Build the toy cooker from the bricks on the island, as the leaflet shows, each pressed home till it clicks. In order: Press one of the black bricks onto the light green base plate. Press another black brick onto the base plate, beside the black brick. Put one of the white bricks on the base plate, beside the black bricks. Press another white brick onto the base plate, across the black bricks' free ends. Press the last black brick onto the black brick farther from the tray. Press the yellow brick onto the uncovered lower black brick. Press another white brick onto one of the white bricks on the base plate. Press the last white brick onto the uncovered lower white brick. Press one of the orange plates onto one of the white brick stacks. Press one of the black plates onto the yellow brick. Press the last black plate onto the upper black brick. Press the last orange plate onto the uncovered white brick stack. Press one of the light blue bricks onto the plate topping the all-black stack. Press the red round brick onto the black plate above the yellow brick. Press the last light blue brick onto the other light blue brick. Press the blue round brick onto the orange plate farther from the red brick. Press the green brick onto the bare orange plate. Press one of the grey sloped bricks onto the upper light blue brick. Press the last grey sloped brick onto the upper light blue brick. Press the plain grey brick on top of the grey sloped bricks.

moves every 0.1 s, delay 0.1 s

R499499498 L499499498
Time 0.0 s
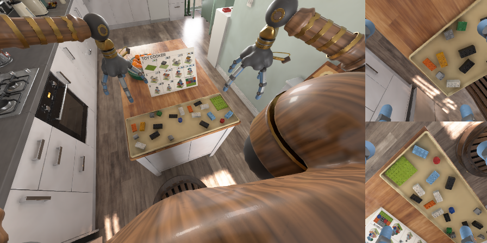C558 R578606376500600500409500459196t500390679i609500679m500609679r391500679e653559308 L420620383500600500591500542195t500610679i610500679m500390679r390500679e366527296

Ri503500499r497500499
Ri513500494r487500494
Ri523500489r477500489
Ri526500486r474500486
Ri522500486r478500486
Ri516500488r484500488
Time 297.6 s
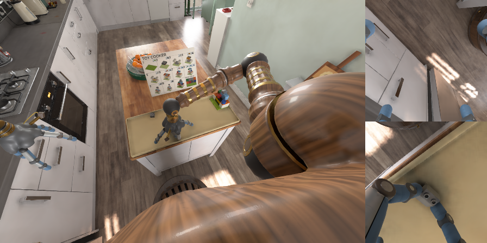C558 R486682341500600500452500588027t500478679i633500667m500524678r367500667e580582374 L328650305500600500591500542195t500610679i610500679m500390679r390500679e331535210

R514480509500507500500i492500505r508500505
R526483518500512500500i492500505r508500505
R536487525500517500500i491500505m500460472r509500505
R541489528500520500500e549489480
R541490529500521500500e548492477
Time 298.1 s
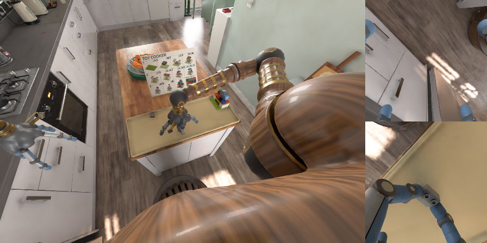C558 R497674348500600500468500595025t500479678i623500674m500523678r378500674e595575370 L328650305500600500591500542195t500610679i610500679m500390679r390500679e331535210

R541490529500521500500i496500502r504500501
R541490530501520500500
R541490529501520500500
R541489529500520500500e534491474
R541489529500521499500e529492476
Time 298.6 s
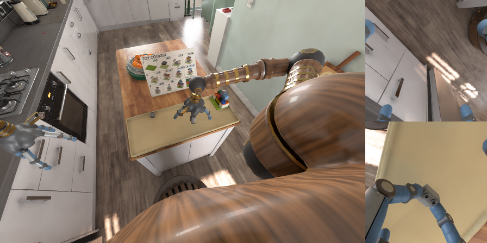C558 R518669364499600500507500600025t500479678i616500677m499523678r384500677e619569356 L328650305500600500591500542195t500610679i610500679m500390679r390500679e331535210

R542490529500521499500e525492477
R541490529500520500500e523493477
R541489529501520500500
R541489529501520499500
R541489529500521499500
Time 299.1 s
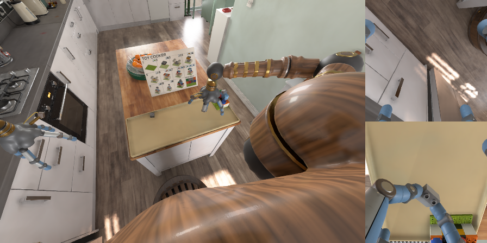C558 R541662381499600500545500589025t500479678i616500677m499523678r384500676e634564341 L328649305500600500591500542195t500610679i610500679m500390679r390500679e331535210

R540490529500521500500
R540490529501520500500
R540489529501520499500e509499488
R539489527500520499500e507500491
R536491525500518500500e504497494 Le500499504
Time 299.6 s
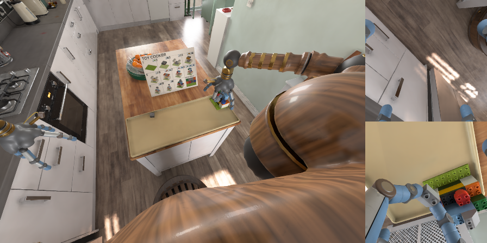C558 R563657397500600500576500565025t500479678i616500677m499523678r384500676e641561332 L328649305500600500591500542195t500610679i610500679m500390679r390500679e331535210

R531493522501515500500e501496498
R525496517501512499500e500500500
R520497514501510499500
R514501509501507500500
R509502505500504500500
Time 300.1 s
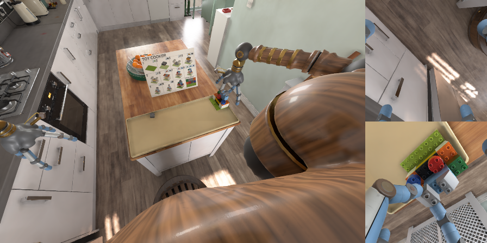C558 R578655408500600500591500542025t500479678i616500677m499523678r384500676e643561329 L328651305500600500591500542195t500610679i610500679m500390679r390500679e330535210

R504500502500502499500
R501499500
hold
R500499498501500500500
hold
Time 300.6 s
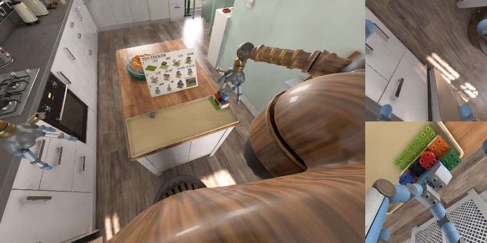C558 R581656410500600500592500538025t500479678i616500677m499523678r384500676e643562329 L328651305500600500591500542195t500610679i610500679m500390679r390500679e330535210

hold
hold
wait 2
R499499499
hold
hold
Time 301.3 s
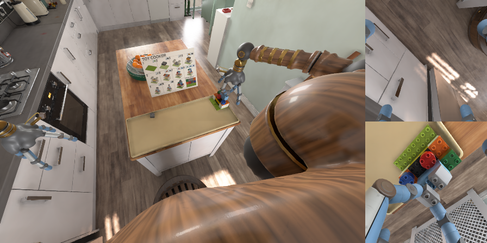C558 R581656410500600500592500538025t500479678i616500677m499523678r384500676e643562329 L328651305500600500591500542195t500610679i610500679m500390679r390500679e330535210

hold
R500504499
R500509499499500500500
R500512500
R500511501
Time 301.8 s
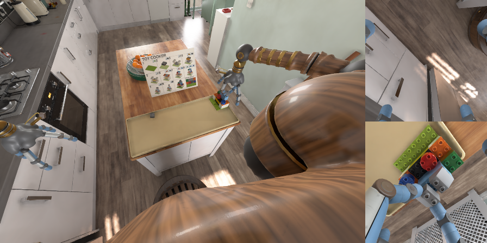C558 R580658410500600499592500539025t500479678i616500677m499523678r384500676e643563330 L328651305500600500591500542195t500610679i610500679m500390679r390500679e330535210

R499507501
R499503501
R500501500
hold
R500500499
R499500499
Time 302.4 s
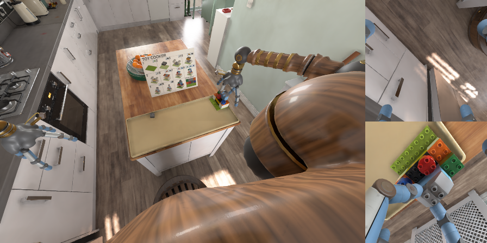C558 R580661411500600500592500538025t500479678i616500677m499523678r384500676e642565331 L328651305500600500591500542195t500610679i610500679m500390679r390500679e330535210

hold
R500500499
R501502499
R501504499
R501507499
R501511499
R501513499
R501514499
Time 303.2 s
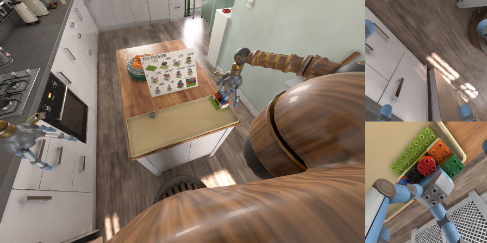C558 R580663412500600500592500538024t500480678i616500677m499523678r384500676e642566332 L328651305500600500591500542195t500610679i610500679m500390679r390500679e331535211

R501514499
R501514499
hold
hold
R502509499
R502504499t500520488m501468481
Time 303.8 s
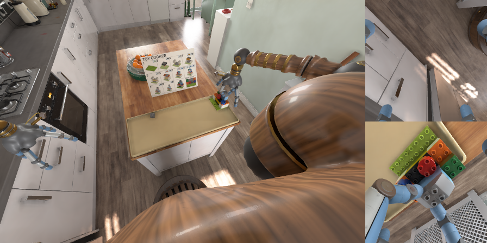C558 R580663412501600500592499539024t500480677i616500677m499524677r384500676e642566333 L328651306500600500591500542195t500610679i610500679m500390679r390500679e331536212

R501502499t500507496m500488495
R501500499500500501500t500500499m500500501
Rt500499500m500501500
R500499499m500502499
R500498499t500499499m500502499
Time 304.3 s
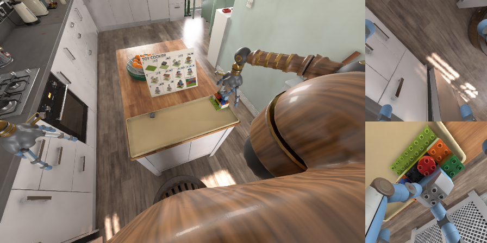C558 R580662411500600500592500539028t500477678i616500677m499525679r384500676e642565331 L328651305500600500591500542195t500610679i610500679m500390679r390500679e330535210

R501496499t500494500i507500496m500505500r493500497
Rt500487500i517500490m501511500r482500490
Rt500489501i521500488m501509501r482500490
Ri516500490m501505501r484500490
Rt500498501i514500490r488500492
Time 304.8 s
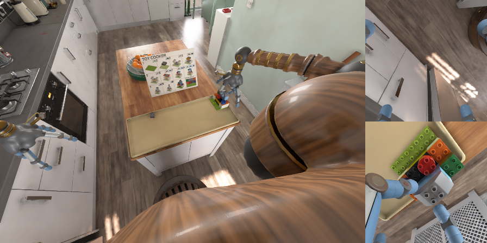C558 R580662411500600500592500539048t500466678i630500669m500534678r371500669e642565331 L328651305500600500591500542195t500610679i610500679m500390679r390500679e330535210

R500499499i506500495r490500493
R500494499i510500492r492500493
R499487498i506500494m500499500r495500495
R493480497500501500500t500501500r497500497
R484477495t500503500m500497500
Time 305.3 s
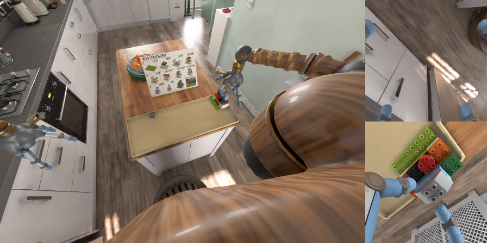C558 R580659411500600500592500539051t500464679i644500659m500535679r356500659e642563330 L328651305500600500591500542195t500610679i610500679m500390679r390500679e330535210

R469484492500502500500t500503499i501500500m500495498r499500500
R456495489500503500500t500510495i497500503m500484493r504500503
R449503488500503500500t500504500i500499500m500496500r500500501e480507526
R448507487500504500500i501500500m500499502e479510527
R449509487500504500500t500499503e478511526
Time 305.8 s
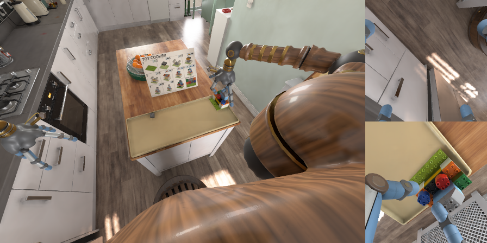C558 R562653407500600500594500534033t500472676i644500659m500524675r357500659e637560338 L328651305500600500591500542195t500610679i610500679m500390679r390500679e330535210

R449508487500503501500t500505498i499500501m500492497r501500501
R449508487500503501500t500514493i494500505m500479489r507500506
R449508487500504500500t500500501i501500499m500501500r499500500
R449509487500504500500t500495503m500508504
R449509487500503501500i505500496
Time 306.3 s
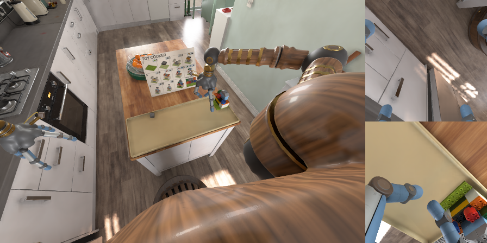C558 R534658401500600500596500527016t500480675i640500663m500515672r358500661e623564352 L328650305500600500591500542195t500610679i610500679m500390679r390500679e331535210

R449509487500503501500i504500496e464515525
R449508487500503501500e462515524
R449508487500503501500e460513523
R450508487501504500500i501500499e457513522
R450508487501504500500
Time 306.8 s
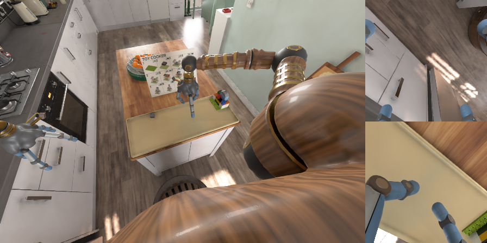C558 R505664394500600499598500521037t500472679i646500658m500528679r354500658e604571366 L328651305500600500591500542195t500610679i610500679m500390679r390500679e331535210

R450508488500503501500
R450509488500503501500
R450509487500503501500
R450508487500503501500
R450508488501504501500
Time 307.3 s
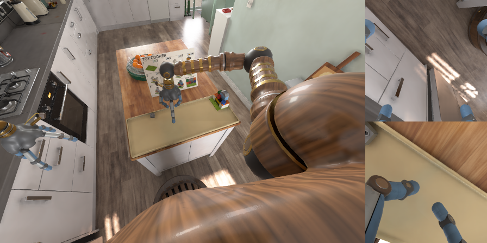C558 R477669387500600499599500514037t500472679i646500657m500528679r354500658e579577375 L328651304500600500591500542195t500610679i610500679m500390679r390500679e331535210

R451508488501504500500
R453508488500503500500e452514503
R459506489500503501500
R468505491
R478503494501501501500
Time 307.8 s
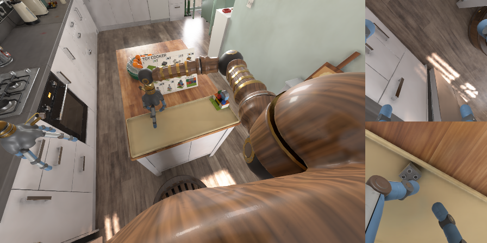C558 R451673381501600499600499507037t500472679i646500657m500528679r354500658e554583378 L329651304500600500591500542195t500610679i610500679m500390679r390500679e332535210

R487502496501501501500
R494500498
hold
hold
hold
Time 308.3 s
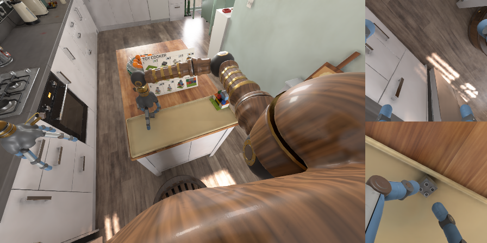C558 R443675380500600500600500506037t500472679i646500657m500528679r354500658e546584378 L329651305500600500591500542195t500610679i610500679m500390679r390500679e332535210

R502500499
hold
R503500499
hold
hold
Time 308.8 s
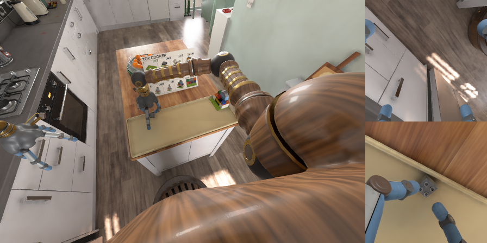C558 R444675380500600500600500506037t500472679i646500657m500528679r354500658e547584378 L329651304500600500591500542195t500610679i610500679m500390679r390500679e332535210

R502499500
hold
R501500500
R501504499
R501509499
R501511500
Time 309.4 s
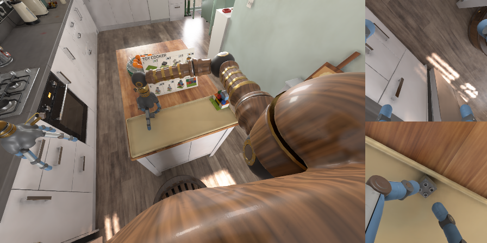C558 R444676380500600500600500506037t500472679i646500657m500528679r354500658e547584378 L329651305500600500591500542195t500610679i610500679m500390679r390500679e331535210

R500512500
R501512499
R501510499
R501507500
R501504500
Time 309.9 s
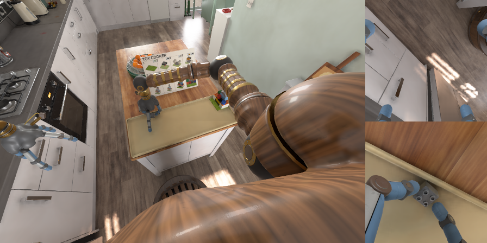C558 R444683380500600500600500506037t500472679i646500657m500528679r354500658e546588377 L329651304500600500591500542195t500610679i610500679m500390679r390500679e331535210

hold
R501500499
Rt500503500m500497500
Rt500505500m500495500
Rt500505500m500495500
Rt500505500m500494500
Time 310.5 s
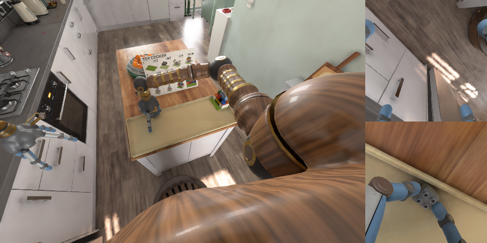C558 R444684380500600500600500506031t500475679i646500657m500525679r354500658e546588377 L329651304500600500591500542195t500610679i610500679m500390679r390500679e331535210

Rt500502499m500497499
Rt500503498i495500504m500495497r504500504
Ri493500506r507500506
Rt500505498i492500506m500493497
Ri493500505
Ri493500505r505500504
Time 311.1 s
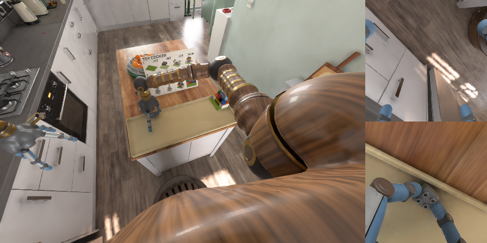C558 R444684380500600500600500506028t500476679i640500662m500524679r360500663e546588377 L329651305500600500591500542195t500610679i610500679m500390679r390500679e331535210

Rr505500504
hold
Ri497500502r502500501
hold
R501498500
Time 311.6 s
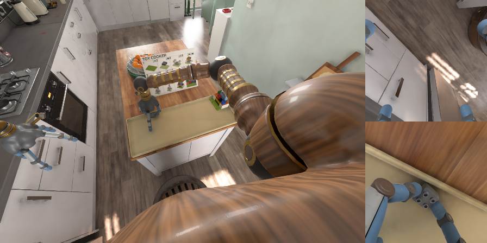C558 R444684380500600500600500506028t500476679i633500667m500524679r366500667e546588377 L329651304500600500591500542195t500610679i610500679m500390679r390500679e331535210

Rr502500501
hold
hold
R502494499t500507497i501500500m500490495
R503487499t500516492i500500501m500477488
R507479501t500525485i496500503m500464476r504500503
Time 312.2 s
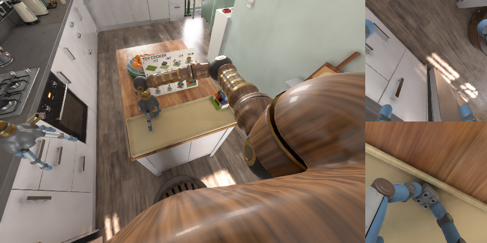C558 R444682380500600500600500506027t500477679i632500668m500524679r368500668e546588377 L329651304500600500591500542195t500610679i610500679m500390679r390500679e332535210

R514474503t500530481i493500505m500458470r508500505
R529478507500498500500r508500505
R542485510500497500500i494500504r508500505
R550490513499497500500i496500502m500458470r507500504e543494498
R552491513499497500500r506500503e545496495
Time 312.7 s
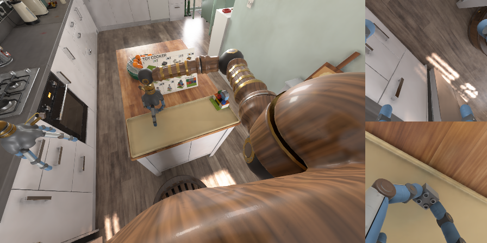C558 R455672383500600501600500508025t500478678i626500672m500523679r376500673e558581378 L329651305500600500591500542195t500610679i610500679m500390679r390500679e332535210

R551490512500496500500e545494493
R551490512500496499500i497500501r503500501
R551491512499497499500i496500502r503500501
R551491513499497500500
R551490513500497500500i495500502
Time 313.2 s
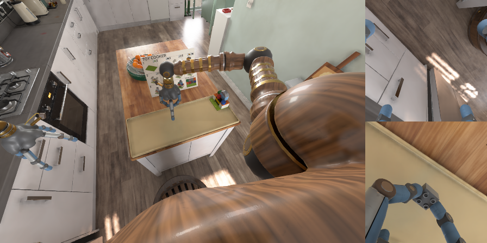C558 R482667390499600500599500515025t500478678i621500675m500523679r383500676e584576374 L328651304500600500591500542195t500610679i610500679m500390679r390500679e331535210

R552490513500497499500
R552490512500496499500
R551490512500496500500e536493481
R551491512499497500500e534495480
R551491513499497499500e532491480
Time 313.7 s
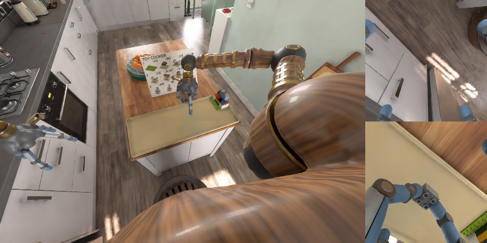C558 R510662397499600500598501522025t500478678i616500677m500523679r384500677e607570364 L328651305500600500591500542195t500610679i610500679m500390679r390500679e331535210

R551490513500497499500e529489480
R550490513500497499500e528490479
R551490513500497500500e525492479
R551490512500497500500e526493477
R551490512500497500500
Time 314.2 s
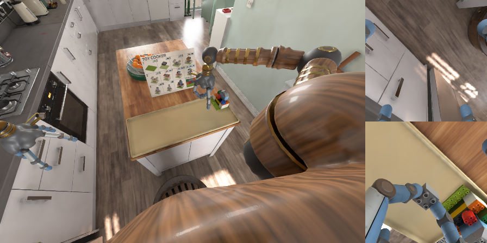C558 R537657404499600500596501528025t500478678i616500677m500523679r384500677e625565351 L328651305500600500591500542195t500610679i610500679m500390679r390500679e331535210

R550491512500496499500
R550490513500496499500
R548491512500497500500
R544491510500498500500
R539493509501498499500
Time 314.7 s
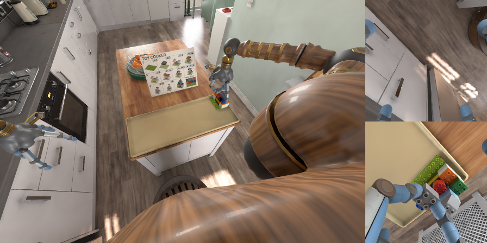C558 R564651411499600499594501534025t500478678i616500677m500523679r384500677e636560338 L328650305500600500591500542195t500610679i610500679m500390679r390500679e331535210

R531499507501498499500
R522505505500498499500
R512509502
R504509500
R501505499
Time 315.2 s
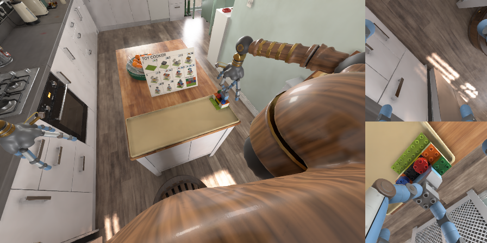C558 R579652415500600499593500538025t500478678i616500677m500523679r384500677e640560333 L328650305500600500591500542195t500610679i610500679m500390679r390500679e330535210

hold
hold
hold
hold
hold
R498499499
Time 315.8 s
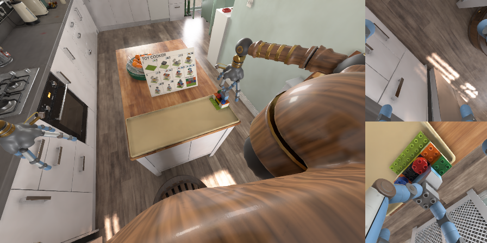C558 R579653415500600500593500537025t500478678i616500677m500523679r384500677e640560333 L328650305500600500591500542195t500610679i610500679m500390679r390500679e331535210

hold
hold
hold
R500501498
R500503498501500501500
R500503499
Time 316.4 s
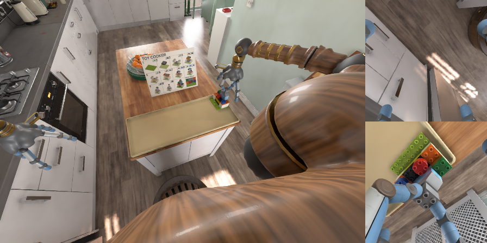C558 R579653415500600500593500537025t500478678i616500677m500523679r384500677e640560334 L328650305500600500591500542195t500610679i610500679m500390679r390500679e331535210

R500502499
hold
hold
hold
R500500498
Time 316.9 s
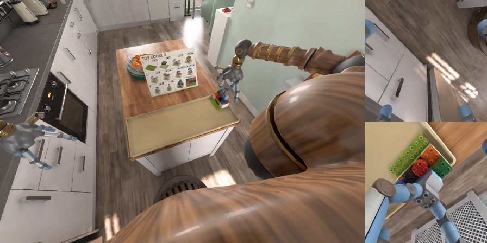C558 R578655415499600500593500537025t500478678i616500677m500523679r384500677e640561333 L328650305500600500591500542195t500610679i610500679m500390679r390500679e331535210

R501500498
hold
R501502499
R500503499
R500506499
R500510499
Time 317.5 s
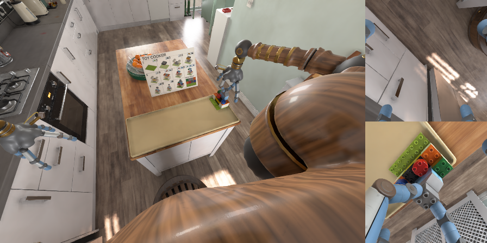C558 R579655415499600501593500537025t500479678i616500677m500523679r384500677e641562333 L328650305500600500591500542195t500610679i610500679m500390679r390500679e331535210

R500512499
R500513499
R500514499
hold
hold
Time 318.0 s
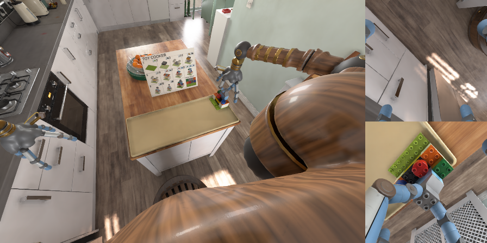C558 R579656416500600501593500537024t500479678i616500677m500523678r384500677e640563335 L328650305500600500591500542195t500610679i610500679m500390679r390500679e331535212

hold
R501508499
R501503499t500521487m500467479
R500502499t500508496m500488494
R500500499t500500499m500500501
R500499499t500499500m500501500
